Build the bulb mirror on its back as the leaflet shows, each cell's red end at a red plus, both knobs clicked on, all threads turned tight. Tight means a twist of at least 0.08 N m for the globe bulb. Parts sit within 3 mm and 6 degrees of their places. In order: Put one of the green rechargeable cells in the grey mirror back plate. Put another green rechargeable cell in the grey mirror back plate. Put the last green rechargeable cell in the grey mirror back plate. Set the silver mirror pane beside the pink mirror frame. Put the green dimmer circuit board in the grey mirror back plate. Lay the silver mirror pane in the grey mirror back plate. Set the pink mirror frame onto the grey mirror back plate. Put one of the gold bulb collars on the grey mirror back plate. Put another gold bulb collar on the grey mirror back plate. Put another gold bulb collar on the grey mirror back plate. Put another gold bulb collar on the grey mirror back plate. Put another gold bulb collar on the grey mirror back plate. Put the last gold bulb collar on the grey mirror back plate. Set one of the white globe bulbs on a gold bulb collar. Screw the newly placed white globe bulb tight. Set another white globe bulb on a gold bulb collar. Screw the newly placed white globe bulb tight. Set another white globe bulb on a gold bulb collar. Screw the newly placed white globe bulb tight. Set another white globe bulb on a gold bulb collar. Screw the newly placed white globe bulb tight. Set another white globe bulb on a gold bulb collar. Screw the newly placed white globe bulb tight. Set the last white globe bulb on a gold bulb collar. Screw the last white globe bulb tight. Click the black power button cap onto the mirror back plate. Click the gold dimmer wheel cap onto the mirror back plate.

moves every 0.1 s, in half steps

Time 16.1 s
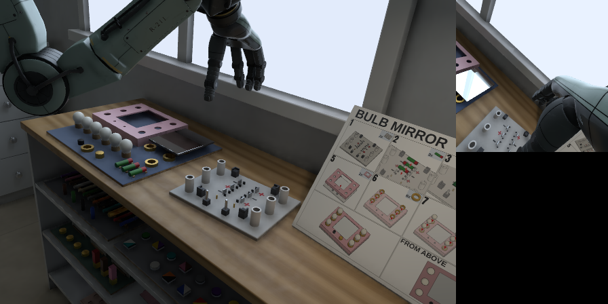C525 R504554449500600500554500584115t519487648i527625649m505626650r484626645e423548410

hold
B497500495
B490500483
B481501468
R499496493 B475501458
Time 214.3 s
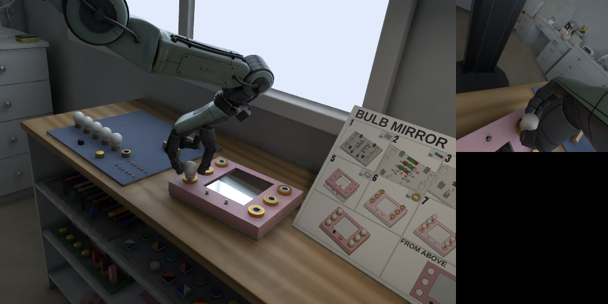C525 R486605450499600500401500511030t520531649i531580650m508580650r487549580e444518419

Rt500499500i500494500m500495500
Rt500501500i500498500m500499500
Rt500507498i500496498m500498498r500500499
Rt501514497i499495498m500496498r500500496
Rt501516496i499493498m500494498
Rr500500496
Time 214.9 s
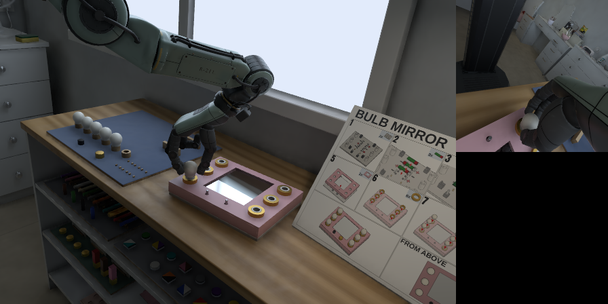C525 R486605450499600500401500511026t520533649i531578650m508578650r487549576e444518419

Ri499492498m499493498r500500497
Rr500500497
Rr500501497
hold
R499498502500502500500m500494498r500501497
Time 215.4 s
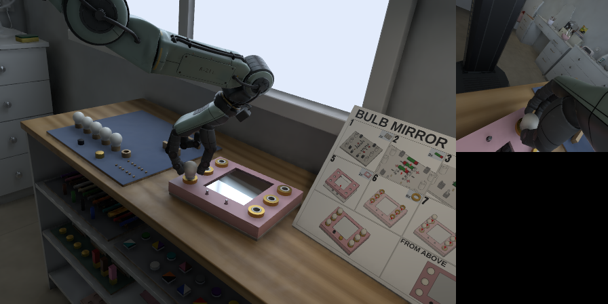C525 R486605450499600500401499511026t519533649i531577650m508578650r487550572e444518419

R499498502500528500500
R500500500500564500500r500501497
R500500500501586498500
R498498499501590498500
R498498499501590498500
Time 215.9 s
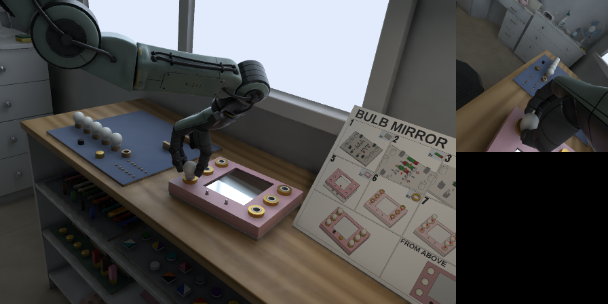C525 R486605450500600499424500565026t519533649i531577650m508578650r487551568e434528408

R499500502500590500500
R499498502501590498500
R499498502500588497500
R500498500500586497500
R500498500501580498500
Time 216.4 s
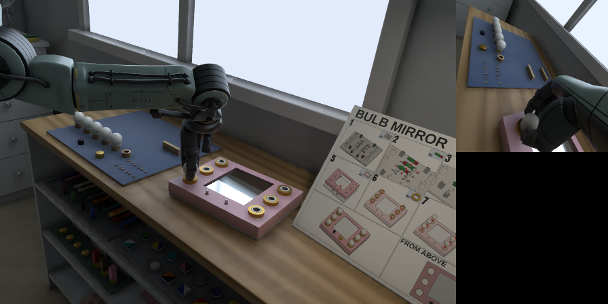C525 R486605450499600499500501600026t519533649i531577650m508578650r487551568e409539398

R499498502500572497500t503515497r500501499
R499498502500566497500
R500498500500560497500
R499498502500556497500
R499498502500552497500
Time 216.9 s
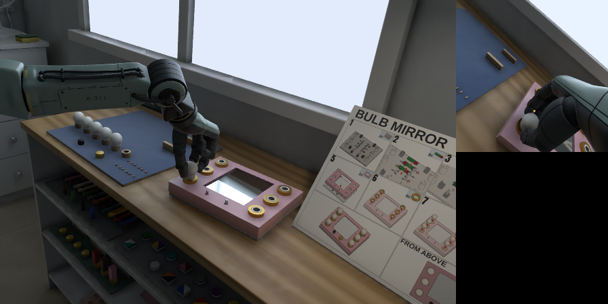C525 R486605450499600500559501581026t519533649i531577650m508578650r487552567e392543394

R499498502498550499500
R500498503498550499500
R502498501498548499500
R500498500498548499500
R499498502497548497500
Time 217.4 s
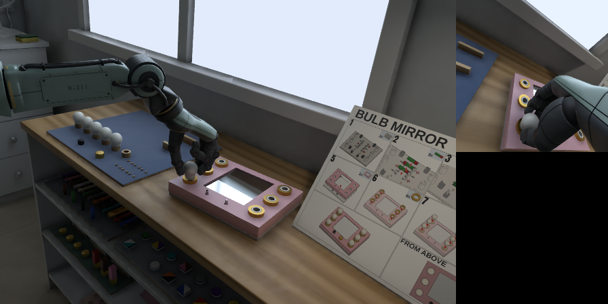C525 R486605450499600500590501544026t520533649i531577650m508578650r487552567e386543393

R500498503497548497500
R502498501498548499500
R502496501498548499500
R502496501498550499500
R502498501498554499500
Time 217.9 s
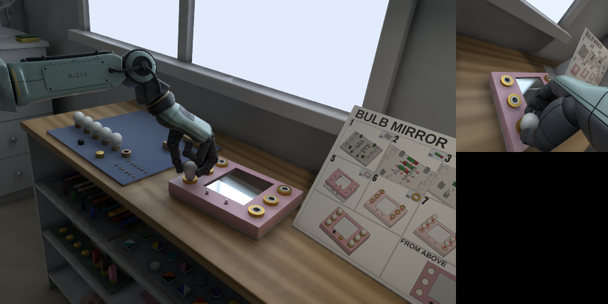C525 R486605450500600500600500497026t520533649i531577650m508578650r487552567e387543394

R502498501498560499500
R502496501497562500500
R502496501499568502500
R502496501499574502500
R502496501497578500500
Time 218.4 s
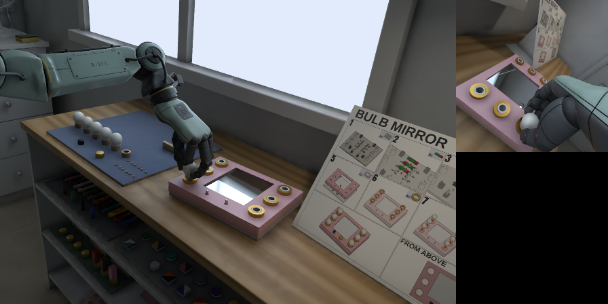C525 R486605450500600501578501438026t520533649i531577650m508578650r487552567e398541405

R502496501497582500500
R502496501497580503500t502511497i498494498m500496498
R502498501497550503500t501504499i499498499m500499499
Rt500499500i501500500m500501500
R500498500i501501500
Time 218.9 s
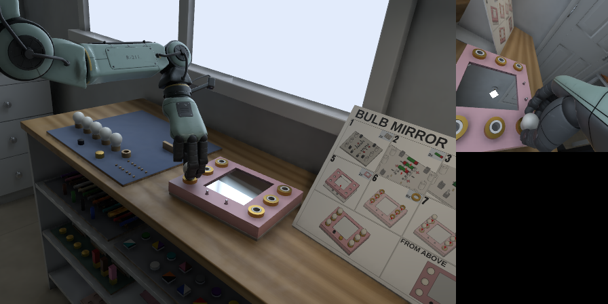C525 R486605450500600500535500406028t519532649i531578650m508579650r487552567e410536418

Rt501499500i500501500m500501500
hold
Rt500497500i500503500m500503500
Rt500499500i500502500m500502500r500499503
Rt500497500i500504500m500504500
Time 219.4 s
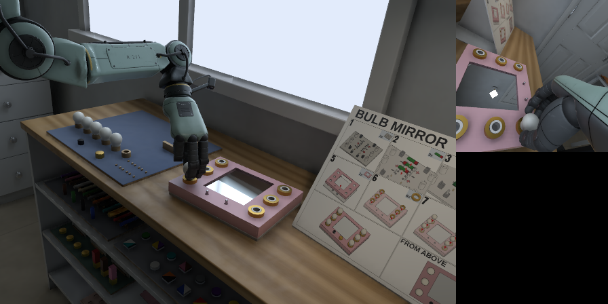C525 R486605450500600500536500407033t520529649i532581650m508582650r487552568e411536418

Rt500497500i499505500m500504500r500498506
Rr500498507
Rr500498507
Rr500499505
Rr500500503
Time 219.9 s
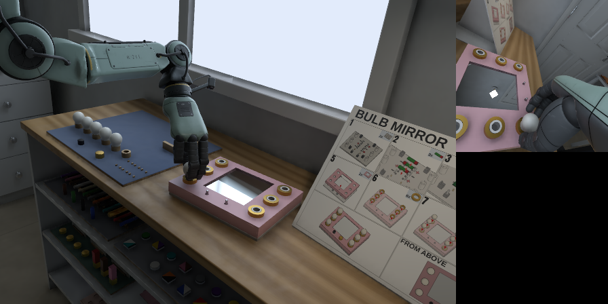C525 R486605450499600500536500407040t519526649i531586650m508586650r487548577e411536418

R500500500500478500500r500500502
R500500500500442500500i500499500
R498500499500420500500m501500500
R498500499501418498500
R498500499501420498500
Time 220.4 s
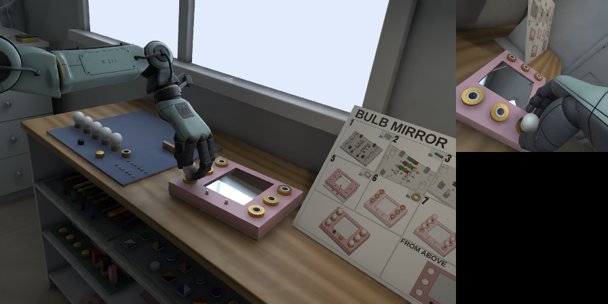C525 R486605450499600499578500437040t520526649i531585650m508586650r487548579e399541407

R500500500501426498500
R500500500501434498500
R500500500501436498500
R498498499503440500500
R500498497503448500500
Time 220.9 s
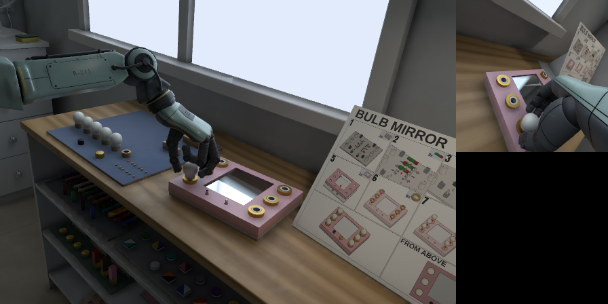C525 R486605450499600499600501497040t520526649i531585650m509586650r487548579e388543395

R501500498501452498500
R502500501501452498500
R500500500503452500500
R498500499503454500500
R500500500500454500500
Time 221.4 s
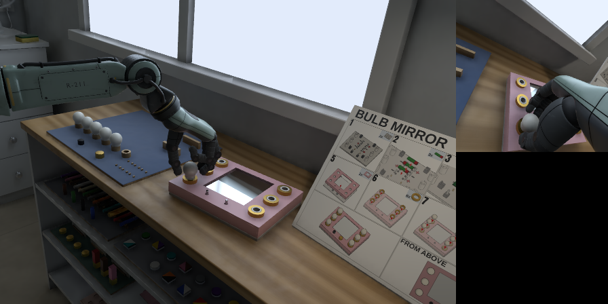C525 R486605450500600500590500543040t520526649i531585650m509586650r487548579e385543393

R500500500500452500500
R500500500502452501500
R501500498502450501500
R501500498500448500500
R500500500500448500500
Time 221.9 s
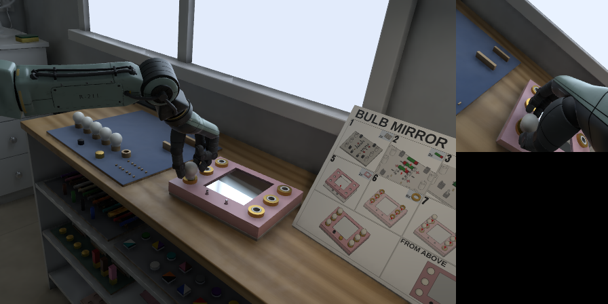C525 R486605450500600500560500580040t520526649i531585650m509586650r487548579e391543394

R500500500499446502500
R501500498499438502500
R500500500502434501500
R500500500500428503500
R501500498499420502500
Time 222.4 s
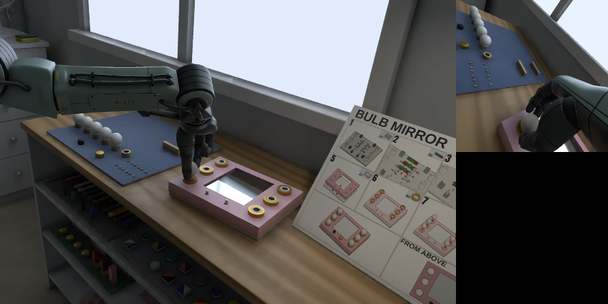C525 R486605450500600500503500600040t520526649i531585650m509586650r487548579e408540398

R503500500499414502500
R502500501499412502500
R500498500499410502500
R500498500497410503500
R500500500497410503500
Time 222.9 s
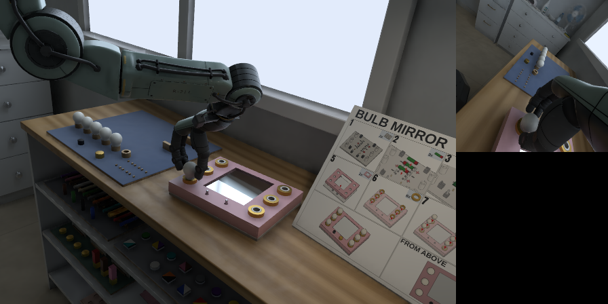C525 R486605450500600501426500568040t520526649i531585650m509586650r487548579e433529407

R500500500497410500500
R500498500497410500500
R499496502497438500500
R497498500497474500500
hold
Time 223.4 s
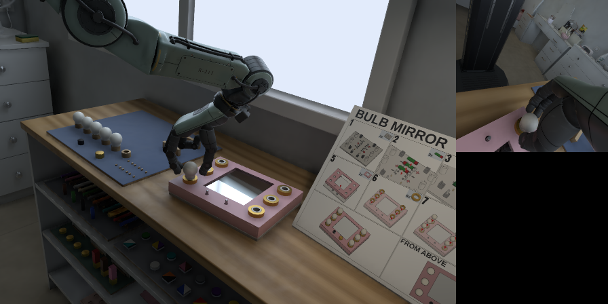C525 R486605450500600501401500511040t520526649i531585650m509586650r487548579e444519419

R501498498t500502500i500499500m500499500
Rt500505500i500495500m500496500
Rt500506500i500494500m500495500
Rt500506500i500494500m500495500
Rt500501500i500494500m500495500
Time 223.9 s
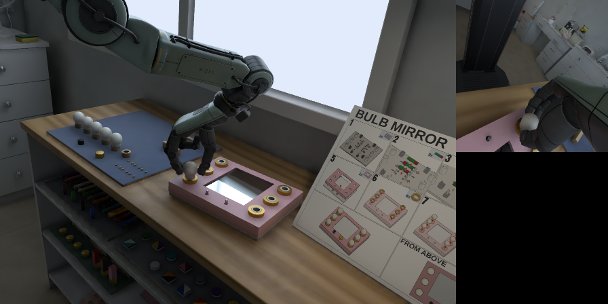C525 R486605450500600500401500511030t520531649i531580650m509581650r487548579e444518419

Ri500499500m500495500
Rm500495500
Rt500507498i500496499m500499499
Rt501513497i499493498m499498498r500500497
Rt501513497m499497498r500500496
hold
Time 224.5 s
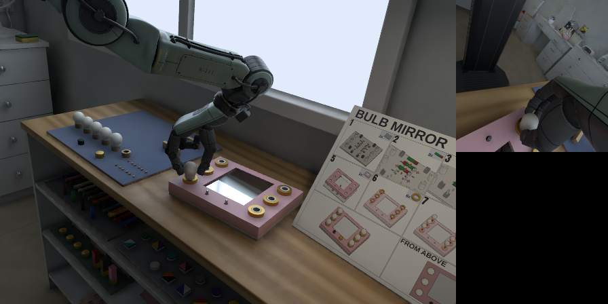C525 R486605450500600500401500511027t519532649i531578650m508578650r487549577e444518419

Rm500496499r500500497
Rr500500497
Rt501512497i499493498r500500497
Rr500501497
R500500500500502500500t501513497m500495498r500501497
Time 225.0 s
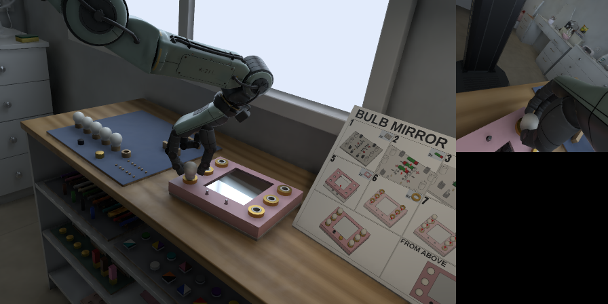C525 R486605450500600500401500511026t519532649i531578650m508578650r487549572e444518419

R500500500500528500500r500501497
R500500500500564500500r500501497
R498500499500584500500t502514497i499492498
R498500499500590500500t502515497m500494498r500501498
R498500499501592498500r500502499
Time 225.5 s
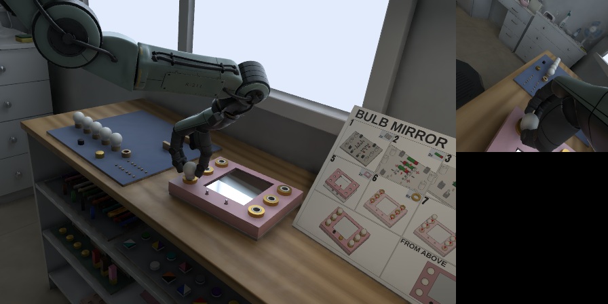C525 R486605450499600499424500564026t519533649i531578650m508578649r487551568e434528408

R498500499501590498500
R497500500501590498500
R497500500501588498500
R497498500501586498500
R499498502501580498500
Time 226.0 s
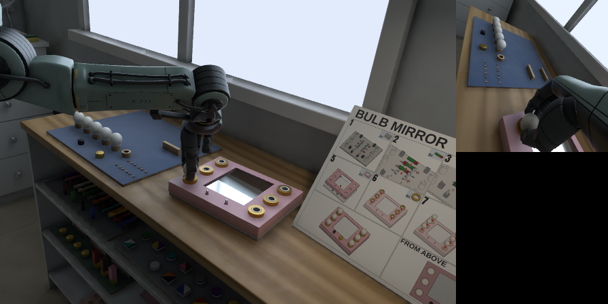C525 R486605450499600499499501600026t519532649i531578650m508578650r487552567e409539398

R499498502500572497500
R499498502500568497500
R499498502501562498500
R499498502500556497500
R499498502498552499500
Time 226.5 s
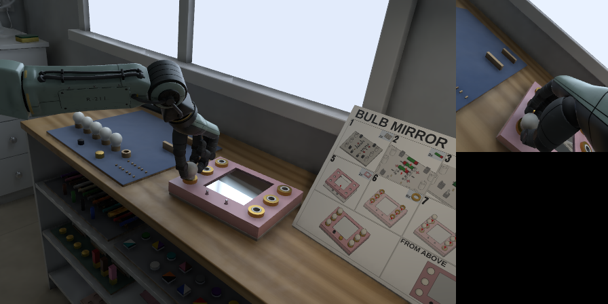C525 R486605450499600500559501581026t519532649i531577650m508578650r487552567e392543394

R499498502498550499500
R499498502500550497500
R499498502500548497500
R499498502498546499500
R499498502498546499500
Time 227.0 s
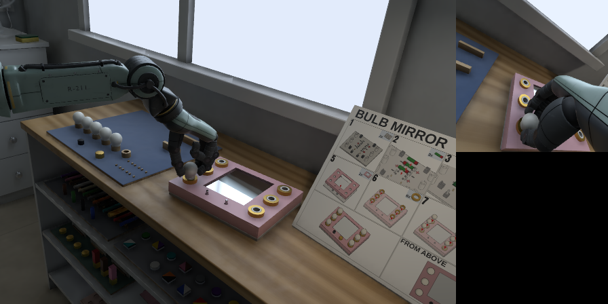C525 R486605450499600500590501544026t519533649i531578650m508578650r487552567e386543393

R500498503498548499500
R500498503498548499500
R500498503498548499500
R500498503498548499500t504515496
R500498503498552499500
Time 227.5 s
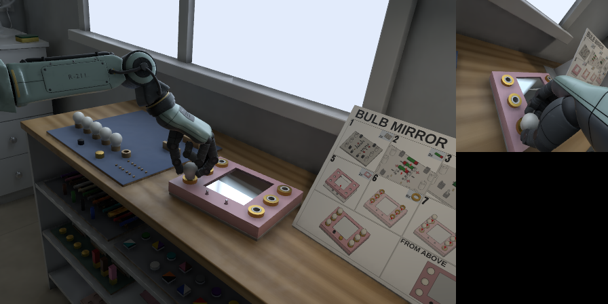C525 R486605450500600500600500499026t519533649i531578650m508578650r487552567e387543394

R500498503498558499500
R500496503497560500500
R500496503499566502500
R502498501499574502500
R503496503497578500500
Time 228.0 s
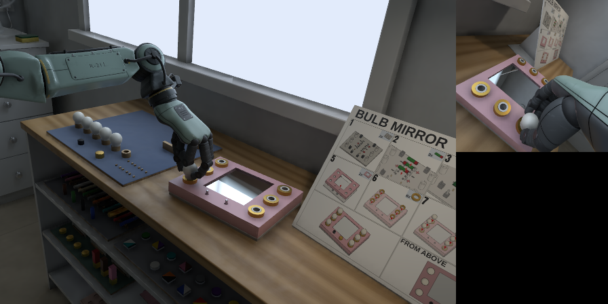C525 R486606450500600501580501440026t520533649i531578650m508578650r487552567e397541405

R502496504497582500500
R502496501499584502500t502513497m499495498
R502498501499556502500t501505499i499497499m500498499
Rt500499500i500501500m501500500
R502498501499504502500m501501500
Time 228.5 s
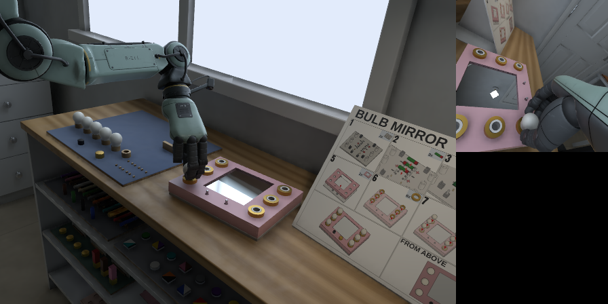C525 R486606450500600500535500407028t519532649i531579650m508578650r487552567e410536417

Rt501499500i500501500m500501500
Ri500501500
Rt501498500i500502500m500502500
Rt501496500i500504500m500504500
Rt500497500i500502500
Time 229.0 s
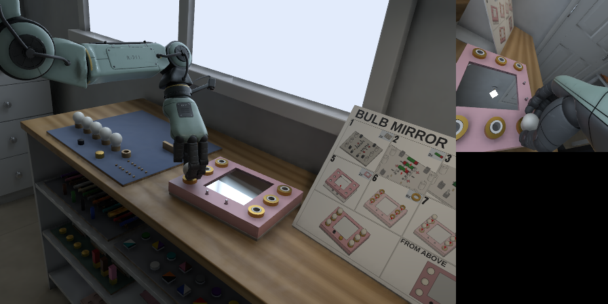C525 R486605450500600500535500406034t520529649i531581650m509581650r487552567e411536418

Rt500497500i500505500m500505500r500498504
Rt499499500i500503500m500503500r500499506
Rr500499506
Rr500499506
Rr500498505
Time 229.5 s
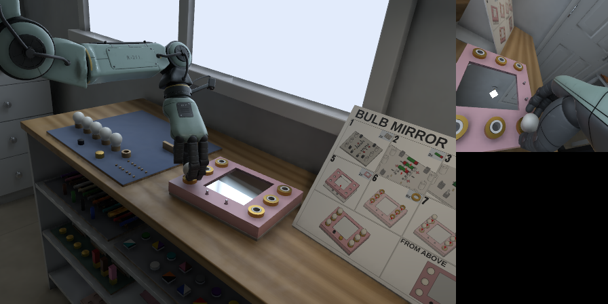C525 R486605450500600500535500406040t520526649i531586650m509586650r487550575e411536418

R498500499500486500500r500498505
R500500500500452500500
R500500500500424500500
R498500499500418500500
R498498499501420498500
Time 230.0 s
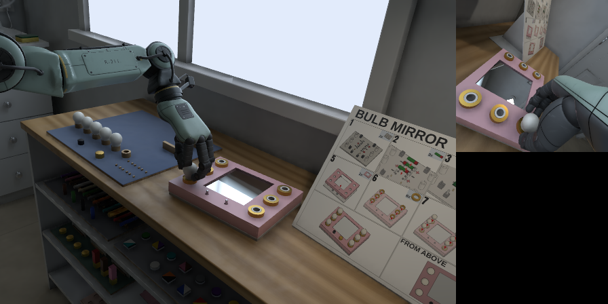C525 R486606450499600499575501434040t519526649i531586650m509586650r487548579e400540408

R500500500501424498500
R500500500501430498500
R500500500501436498500
R500500500501440498500
R500500497501446498500
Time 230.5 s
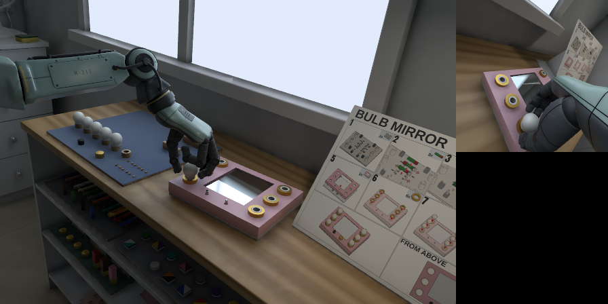C525 R486606450499600499600501494040t519526649i531586650m509586650r487548579e389543395

R501498498503450500500
R500498500503452500500
R500500500501452498500
R500500500501454498500
R501500498502454501500
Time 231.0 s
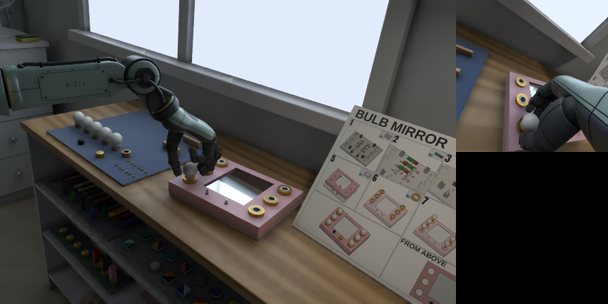C525 R486605450500600499591500540040t519526649i531586650m509586650r487548579e385543393

R501500498502454501500
R502500501500452500500
R500500500500450500500
R501500498502450501500
R501500498502450501500
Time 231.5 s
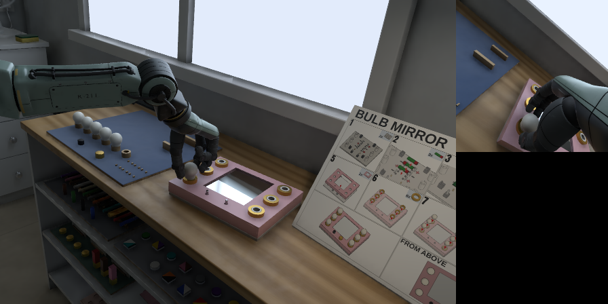C525 R486605450500600500563500578040t519526649i531586650m509586650r487548579e391543394

R500500500500446500500
R500500500499440502500
R500500500499434502500
R501500498500428503500
R501500498500422503500
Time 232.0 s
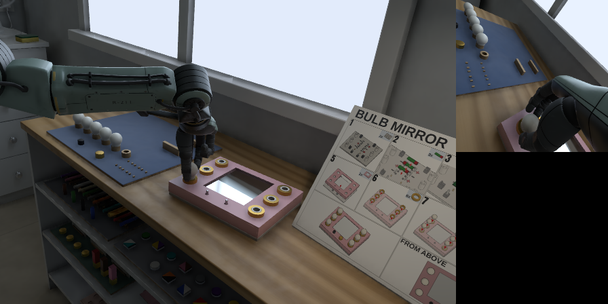C525 R486606450500600500507500600040t519526649i531586650m509586650r487548579e406540398

R501500498499416502500
R500500500499412502500
R500500500499410502500
R500498500497410503500
R499498502497410503500
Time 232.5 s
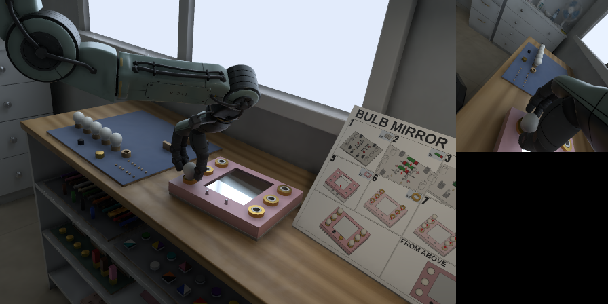C525 R486606450500600501430500571040t519526649i531586650m509586650r487548579e431530406

R500498500497410500500
R500498500497410500500
R499498502496428502500
R499498502497464500500
R498498499497490500500
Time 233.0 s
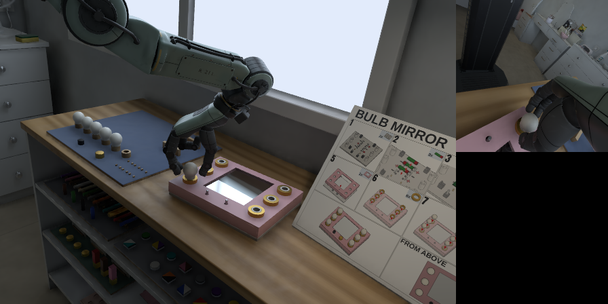C525 R486606451500600501401500511040t519526649i531586650m509586650r487548579e444518419

hold
Rt500504500i500496500m500497500
Rt500506500i500494500m500495500
Rt500506500i500494500m500495500
Rt500505500i500494500m500495500
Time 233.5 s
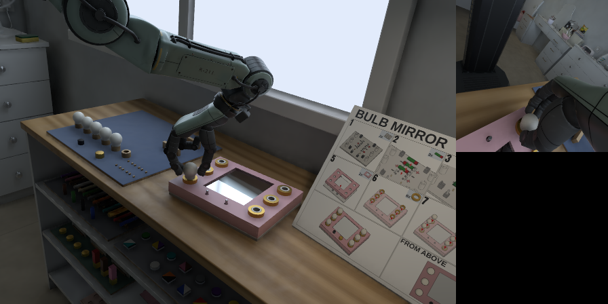C525 R486605450500600500401500511031t520530649i531580650m509582650r487548579e444518419

Rt500500499i500494500m500495500
Ri500498500m500495500
Rt500505499i499497499m500499499
Rt501512498i499496498m499498498r500500498
Rt501517497i499493498m499496498r500500496
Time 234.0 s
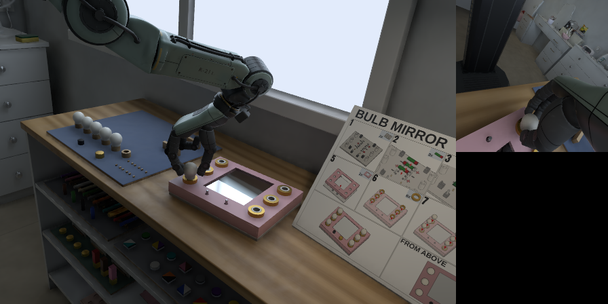C525 R486605450500600499401500511027t520532649i531578650m508578649r487548578e444518419

Rt501517496i499492498m499494498
R500500500500518500500t501515496m500494498r500500496
R500500500500554500500r500500497
R500500500501582498500r500500497
R498500499501590498500r500501497
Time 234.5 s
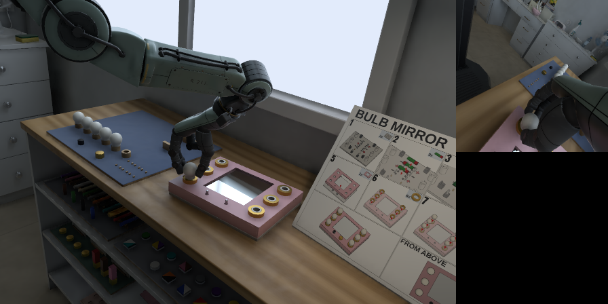C525 R486606450500600499416500554026t519533648i531578650m508578649r487549573e439524412

R498500499501592498500
R499500502500592500500r500501497
R499500502501590498500
R500500500501588498500t502515497r500501497
R500498500501586498500
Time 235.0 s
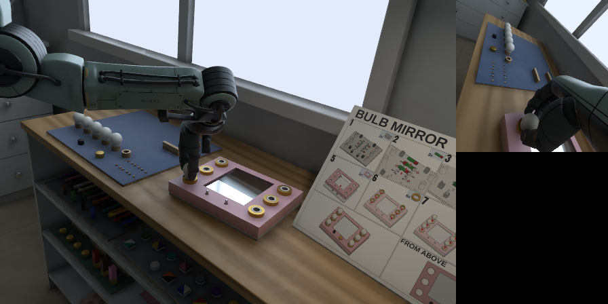C525 R486606450498600499488500599026t519533649i531577650m508578649r487550568e416537400

R499498502500580497500
R499498502500574497500r500501499
R499498502500568497500
R500498500500564497500
R500498500500558497500
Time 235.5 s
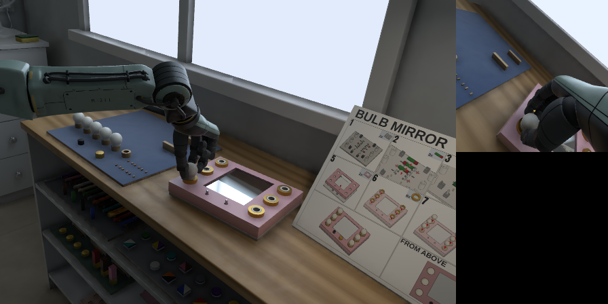C525 R486606450499600500553501585026t519533649i531577650m508578649r487551567e395542395

R499498502500552497500
R499498502500550497500
R502498501498550499500
R502498501498548499500t504515496i498492497
R502498501498548499500
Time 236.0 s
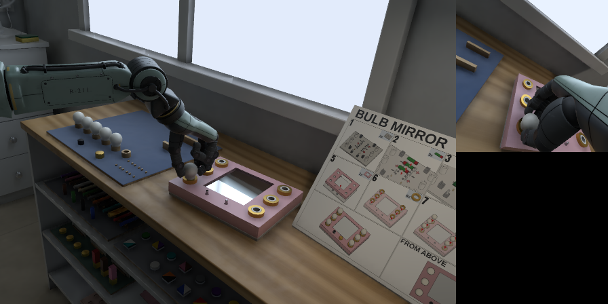C525 R486606450499600500586501550026t518533649i531577650m508578649r487551567e386543393

R500498500498548499500
R500498500498548499500
R502498501498548499500
R502496501498548499500
R500496500498550499500
